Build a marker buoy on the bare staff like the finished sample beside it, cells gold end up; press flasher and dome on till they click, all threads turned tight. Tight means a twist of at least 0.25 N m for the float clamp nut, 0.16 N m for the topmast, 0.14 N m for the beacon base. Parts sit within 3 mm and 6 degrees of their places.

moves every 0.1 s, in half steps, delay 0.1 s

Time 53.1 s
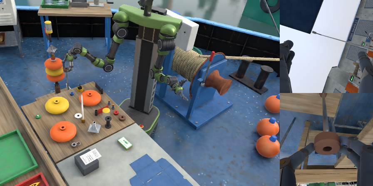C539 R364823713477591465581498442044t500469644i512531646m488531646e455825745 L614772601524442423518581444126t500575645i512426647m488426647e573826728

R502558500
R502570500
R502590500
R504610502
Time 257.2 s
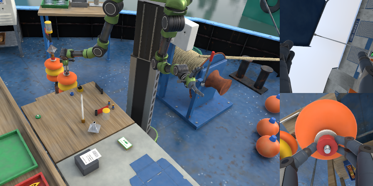C539 R364829712501600498524498403033t500475645i512525646m488525646e446742674 L603689514524441423518581444126t500575645i512426647m488426647e563743642

R500498504504660500500
R500498504502660498500
R500498504502658498500m500491498
R502496502500626498500t500505499i500496499m500496499
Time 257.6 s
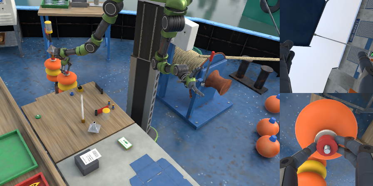C539 R364829712500600500444499417033t500475645i512525646m488525646e431736677 L603689514524441423518581444126t500575645i512426647m488426647e563743642

R502496500500582498500t500499500i500501500m500501500
Rt500498500i500502500m500502500
Rt500497500i500503500m500503500
Ri500503500
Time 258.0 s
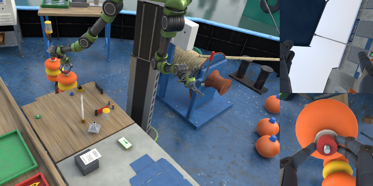C539 R363829712500600500413501450038t500472645i512527646m488527646e419729682 L603689514524441423518581444126t500575645i512426647m488426647e563743642

hold
hold
R502500500500498500500t500499500i500501500m500501500
R502500500500466500500
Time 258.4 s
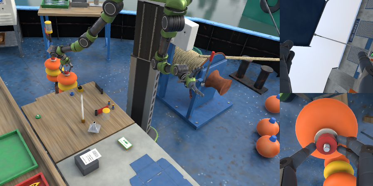C539 R364829712501600500413500451041t500471645i512529646m488529646e419729682 L603689514524441423518581444126t500575645i512426647m488426647e563743641

R502500500500420500500t500498500m500501500
R502498498500380500500
R502496500500356500500
R504496500500346500500
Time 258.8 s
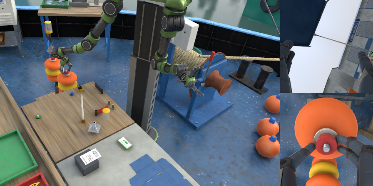C539 R363829712500600499439500421043t500469645i512529646m488529646e425733679 L603689514524441423518581444126t500575645i512426647m488426647e563743641

R504496500500342500500
R504498502502342502500
R502498502502342502500t500501500i500499500m500499500
R502498502502352502500t500504500i500495500m500495500
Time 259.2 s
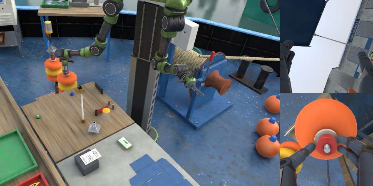C539 R364829712502600498527498404043t500469645i512529646m488529646e445742674 L603689514524442423518581444126t500575645i512426647m488426647e563743642

R502496504502366504500
R500496504502382504500t500504500
R499496506502412504500
R499496506502448504500t500509498i500494499m500494499
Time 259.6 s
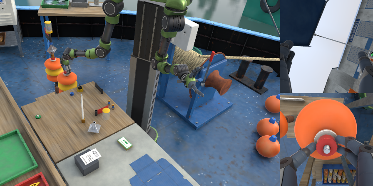C539 R364829712502600499577498436037t500472645i512526647m488526646e452744673 L603689514524441423518581444126t500575645i512426647m488426647e563743642

R500498504502500502500t500514496i500489497m500490497
R502498502502548500500t500514495i500487496m500488496
R502498500500584500500t500514495i500486496m500487496
R502498502502614500500t500514496m500487497
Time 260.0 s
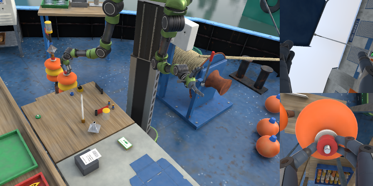C539 R364829712501600499578498437033t500475644i512525646m488525646e453744673 L603689514524441423518581444126t500575645i512426647m488426647e563743642

R500498502502634502500
R500498502504648500500
R500498504504656500500
R500498504504660500500
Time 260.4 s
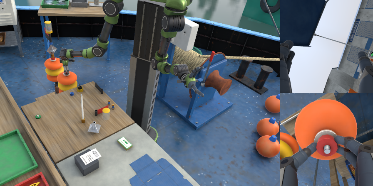C539 R364829712501600498520498402033t500474644i512524646m488524646e446742674 L603689514524441423518581444126t500575645i512426647m488426647e563743642

R500496504504660500500
R500498502502660498500t500513496i500488497m500489497
R502496502502654498500t500511497i500491498m500491498
R502496502500618496500t500504499i500496499m500497499
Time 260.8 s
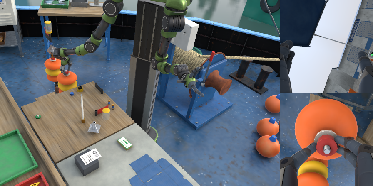C539 R363830712499600500441499420033t500474645i512524646m488524646e430736677 L603689514524441423518581444126t500575645i512426647m488426647e563743642

R504496502500572498500t500499500i500501500m500501500
Rt500498500i500502500m500502500
Rt500497500i500503500m500503500
hold
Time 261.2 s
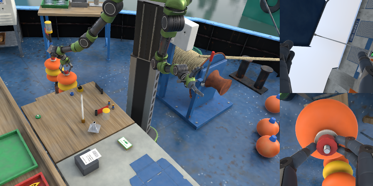C539 R364829713500600501414501449037t500472645i512527646m488526646e419729682 L603689514524441423518581444126t500575645i512426647m488426647e563743642

hold
Rt500500499i500501500
R502500500500494500500t500501500
R500500498500458500500
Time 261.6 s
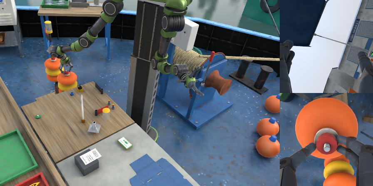C539 R364829713500600500413500450040t500471644i512529646m488528646e419729682 L603689514524441423518581444126t500575645i512426647m488426647e563743641

R500500498500412500500
R502498498498374500500t500499500m500501500
R504496500500354500500i500501500m500502500
R504496500500346500500t500499500
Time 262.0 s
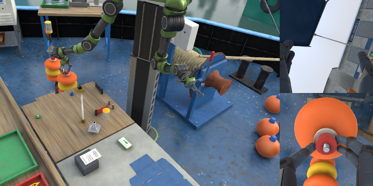C539 R363830712500600499442499418041t500471645i512529646m488528646e425733679 L603689514524441423518581444126t500575645i512426647m488426647e563743641

R504496500502342500500
R502498500502342502500t500499501
R502498502502342502500t500502501i500497500m500497500
R502498502502354502500t500504501i500495500m500495500
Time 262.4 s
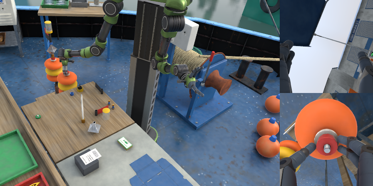C539 R363830712502600498531498405042t500470645i512529646m488529646e445742674 L603689514524441423518581444126t500575645i512426647m488426647e563743642

R502496504502368504500
R502496504502386504500t500504499
R499496506502420504500t500509497i500494498m500494498
Rt500515495i500490497m500490497
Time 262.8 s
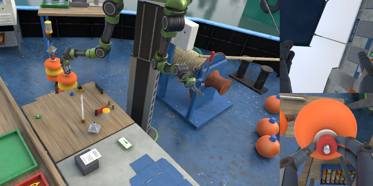C539 R364830712502600499579498438036t500473646i512526647m488526647e452744673 L603689514524441423518581444126t500575645i512426647m488426647e563743642

Rt500515495i500489497m500489497
R500496504502492502500t500515495i500488497m500487497
R502496502
hold
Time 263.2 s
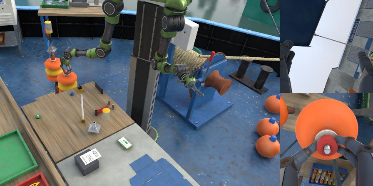C539 R363830712501600500586499449033t500475645i512525646m488525646e453744674 L603689514524441423518581444126t500575645i512426647m488426647e563743642

hold
hold
R502496500500532500500
R502496500500564500500
R502496500500594500500
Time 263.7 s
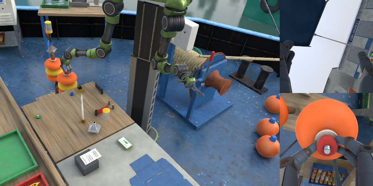C539 R363830712501600500583499444033t500475645i512525646m488525646e453744673 L603689514524441423518581444126t500575645i512426647m488426647e563743642

R502496502502620502500
R500496502504638502500
R500496502504652502500t500513496i500490497m500489497
R500496504504656500500
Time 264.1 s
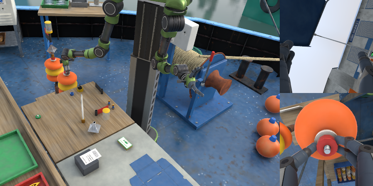C539 R364830712501600498545498411033t500475645i512524646m488525646e448743674 L603689514524441423518581444126t500575645i512426647m488426647e563743641

R500496504504660500500
R500496504504660498500
R500496502502660498500
R502496502502648498500t500509497i500493498m500492498
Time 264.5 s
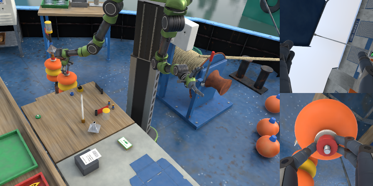C539 R364830712500600499464499407033t500475645i512525646m488525646e433737676 L603689514524441423518581444126t500575645i512426647m488426647e563743642

R504496502500608498500t500503500i500498500m500498500
R504496500500564498500t500499500i500501500m500501500
R504496500t500498500i500503500m500503500
Rt500497500i500503500m500503500
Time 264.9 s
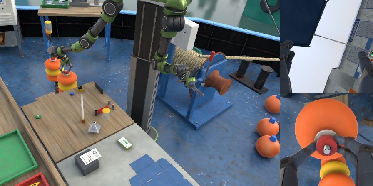C539 R363830713500600501415500448036t500473645i512526646m488526647e419729682 L603689514524441423518581444126t500575645i512426647m488426647e563743641

hold
Ri500501500
Ri500501500
R502498500500488500500
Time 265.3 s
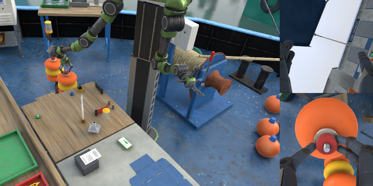C539 R364829712500600500413500451041t500471645i512528646m488528646e419729682 L603689514524441423518581444126t500575645i512426647m488426647e563743641

R500498500500448500500
R502498498500404500500m500501500
R502498498500368500500t500499500i500501500
R504498498500352500500
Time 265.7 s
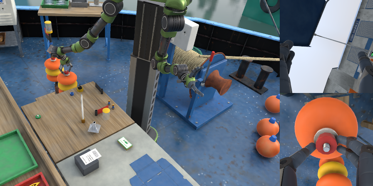C539 R363830712500600500425500434041t500470645i512529646m488529646e422731680 L603689514524441423518581444126t500575645i512426647m488426647e563743641

R504496500500344500500m500501500
R504498500502342500500t500499500
R504498502502342502500
R502498502502344502500t500504500i500496500m500495500
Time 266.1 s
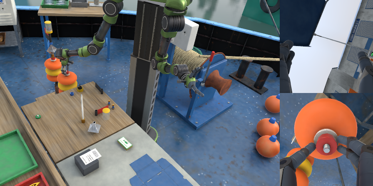C539 R363830712501600498504498400043t500469645i512530646m488530646e442741674 L603689514524442423518581444126t500575645i512426647m488426647e563743642

R502496504502358502500
R502496504502372504500t500504500i500496500
R499496506502392504500i500499500m500499500
R499496506502426504500t500509498i500495499m500494499
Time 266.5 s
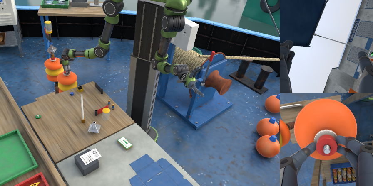C539 R364830712502600499566497425037t500472645i512526646m488526647e451743673 L603689514524441423518581444126t500575645i512426647m488426647e563743642

R499496506502468504500t500515495i500490497m500490497
R502498502502520502500t500511496m500491497
R502498502502562500500t500510497i500491498m500490497
R502498500502596500500
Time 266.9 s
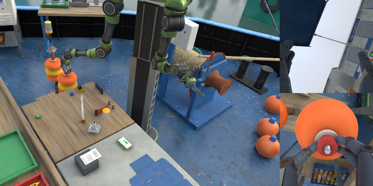C539 R363830712501600499583499445033t500475644i512525646m488526646e453744673 L603689514524441423518581444126t500575645i512426647m488426647e563743642

R500496502502622500500m500490498
R500496502502642500500t500511497i500491498
R500496502504652502500
R500496504504658500500m500489497
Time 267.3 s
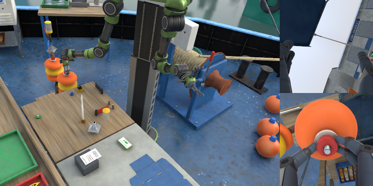C539 R364830712502600498541498409033t500475645i512525646m488525646e447743674 L603689514524441423518581444126t500575645i512426647m488426647e563743642

R500498504504660500500t500513497i500490498m500488497
R500496502504660498500t500514496i500489497m500487496
R500496502502660498500
R502496502502642498500t500509497i500493498m500492498
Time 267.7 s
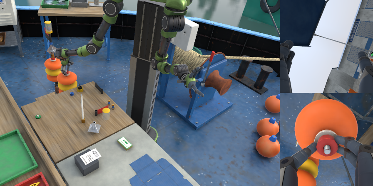C539 R364830712500600499460499408033t500475645i512525646m488525646e432737677 L603689514524441423518581444126t500575645i512426647m488426647e563743642

R502496502500600498500t500502500i500499500m500499500
Rt500499500i500502500m500502500
Rt500498500i500503500m500503500
Rt500497500i500503500m500503500
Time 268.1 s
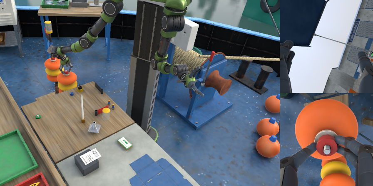C539 R363830712500600500414501449036t500473645i512526646m488526646e419729682 L603689514524441423518581444126t500575645i512426647m488426647e563743642

hold
Ri500501500
hold
R502498500500482500500m500501500
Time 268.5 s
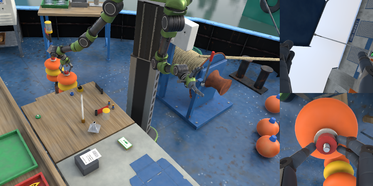C539 R364829712500600500413500450040t500471645i512528646m488528646e419729682 L603689514524441423518581444126t500575645i512426647m488426647e563743641

R502500500500440500500t500499500i500501500
R502500498500396500500m500501500
R504500498500364500500t500499500m500501500
R504496500500350500500
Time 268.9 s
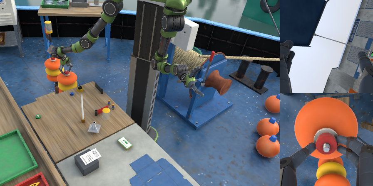C539 R363830712500600500427500432042t500470645i512529646m488529646e423732680 L603689514524441423518581444126t500575645i512426647m488426647e563743641

R504496500502344500500t500499500
R504496502502342502500
R504498502502340502500
R502496502502346502500t500504500i500496500m500495500
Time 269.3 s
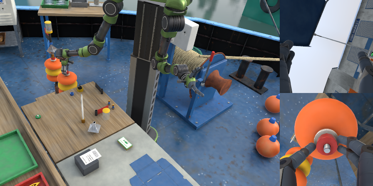C539 R363830712501600499498499400043t500469645i512529646m488530646e439740675 L603689514524442423518581444126t500575645i512426647m488426647e563743642

R502496502502360502500
R500496504502374504500
R499496506502398504500i500499500m500499500
R499496506502434504500t500507498i500496499m500495499
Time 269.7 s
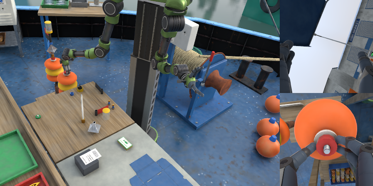C539 R364830712502600499568497427037t500472645i512526646m488526646e451743673 L603689514524441423518581444126t500575645i512426647m488426647e563743642

Rt500513496i500491498m500490497
R500498504502486502500t500515496i500488497m500488497
Rt500514496i500487497m500487497
Rt500514496i500487497
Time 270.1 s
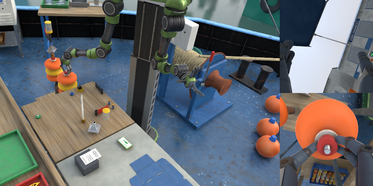C539 R363830712501600500586499449033t500475644i512526646m488525646e453744674 L603689514524441423518581444126t500575645i512426647m488426647e563743642

hold
hold
R504498500500532500500
R504498500500564500500
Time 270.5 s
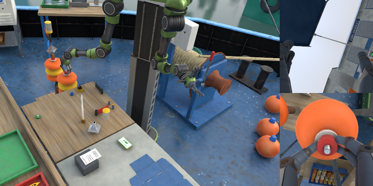C539 R363830712501600500586499449033t500475645i512525646m488525646e453744674 L603689514524441423518581444126t500575645i512426647m488426647e563743642

R502498500500594500500t500510497i500491497m500490497
R500498500502618500500t500508498i500492498m500492498
R500498502502638500500i500493498
R500498502504652500500i500492498
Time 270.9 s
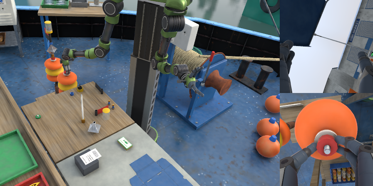C539 R364830712502600498545498411033t500474645i512525646m488525646e448743674 L603689514524441423518581444126t500575645i512426647m488426647e563743642

R500498504504658500500t500511498i500491498m500491498
R500498504504660500500t500512497i500490498m500489497
R500498504504660500500t500514496i500488497m500488497
R500498502502660498500
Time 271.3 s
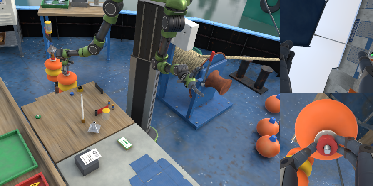C539 R364830712500600499464499407033t500475645i512525646m488525646e433737677 L603689514524441423518581444126t500575645i512426647m488426647e563743642

R502498502502648498500t500510498i500492498m500492498
R502498502500608498500t500503499i500498499m500498499
Rt500499500i500501500m500501500
R502498500500528498500t500498500i500503500m500503500
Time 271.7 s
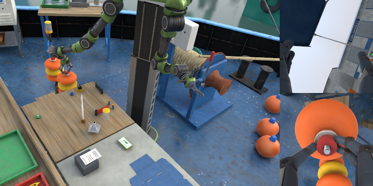C539 R364830712500600500416500446035t500473645i512526646m488526646e420729682 L603689514524441423518581444126t500575645i512426647m488426647e563743642

Rt500497500i500503500m500503500
hold
hold
R502498500t500499500i500501500m500502500
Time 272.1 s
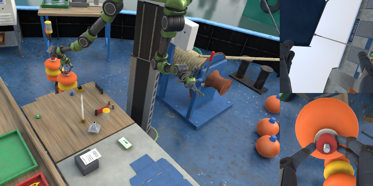C539 R364830712501600501413501450040t500471645i512529646m488528647e418728682 L603689514524441423518581444126t500575645i512426647m488426647e563743641

R502498500498490502500t500499500
R502498500498448502500t500499500
R502498500498404502500
R502500498500368500500
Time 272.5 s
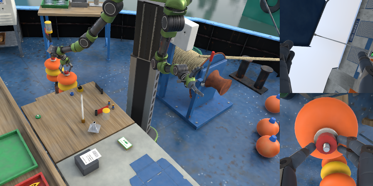C539 R363830712500600500420500440042t500470645i512529646m488530647e419729682 L603689514524441423518581444126t500575645i512426647m488426647e563743641

R504498500500352500500t500499500
R504496500502344500500
R504496500502342500500
R502496500502340502500
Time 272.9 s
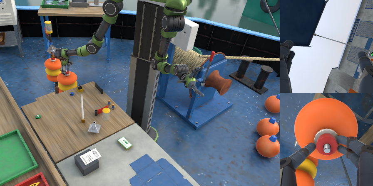C539 R363830712501600498494498400043t500469645i512529646m488530647e438740675 L603689514524442423518581444126t500575645i512426647m488426647e563743641

R502498502502344502500t500504500i500496500m500495500
R502498502502358504500
R502498504502372504500t500504500i500496500
R500496504502392504500i500499500
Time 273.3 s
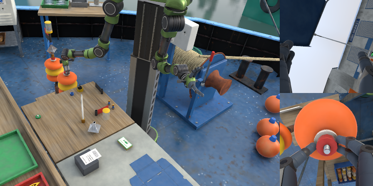C539 R364830712502600498566497425037t500472645i512526646m488526647e450743673 L603689514524441423518581444126t500575645i512426647m488426647e563743642

R499496506504426504500t500507498i500495499m500495499
R499496506504468504500t500513496i500490498m500490497
R500496504502520502500t500515495i500488497m500488496
R502498502500562500500t500515496i500488497m500486496
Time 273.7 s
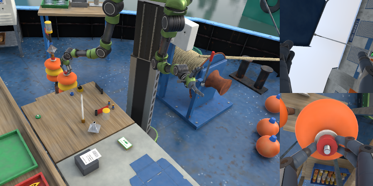C539 R363830712501600500583499445034t500474644i512525646m488525646e453744673 L603689514524441423518581444126t500575645i512426647m488426647e563743642

R502498502500594500500t500512497i500491498m500489497
R502496502502614500500t500509498i500492498m500491498
R500496504502626502500
R500496504504632502500
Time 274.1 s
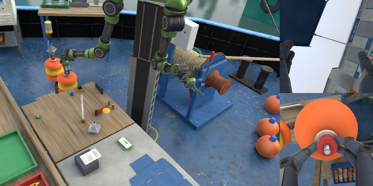C539 R364830712502600499552498414034t500474645i512525646m488525646e450743673 L603689514524441423518581444126t500575645i512426647m488426647e563743642

R500496504504634500500
R500496504504634500500t500511497i500491498m500489497
R500496502502634500500t500513496i500490497m500488497
R500498502502634500500
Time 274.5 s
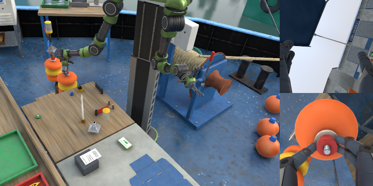C539 R364830712500600499484499401034t500474645i512525646m488525646e439740675 L603689514524441423518581444126t500575645i512426647m488426647e563743642

R502496502500606498500t500506499i500496499m500495499
R502496502500568498500t500499500i500501500m500501500
Rt500498500i500502500m500502500
Rt500497500i500503500m500503500
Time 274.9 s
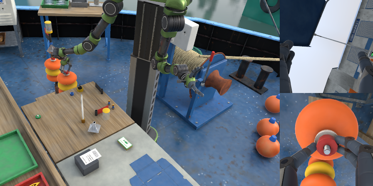C539 R363830713500600500436501423036t500473645i512526646m488526646e426733679 L603689514524441423518581444126t500575645i512426647m488426647e563743642

hold
Rm500502500
hold
hold
R502498500500472500500
